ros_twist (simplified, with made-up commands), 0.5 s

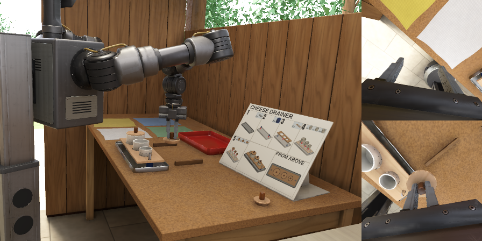R 442 -220 135, 0 -1 -100, 60 -80 0, 17. L 577 480 202, 0 0 -100, 3 -100 0, 80. Base. Camera -558 -1068 458, 76 62 -19, 64 -77 6

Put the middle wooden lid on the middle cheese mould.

right_twist: {linear: {x: -0.017, y: 0.195, z: -0.001}, angular: {x: 0.00, y: 0.00, z: 0.00}}
right_gripper: {position: 0.011}
left_twist: {linear: {x: 0.000, y: 0.000, z: 0.000}, angular: {x: 0.00, y: 0.00, z: 0.00}}
left_gripper: {position: 0.080}
cmd_vel: {linear: {x: 0.000, y: 0.000}, angular: {z: 0.000}}
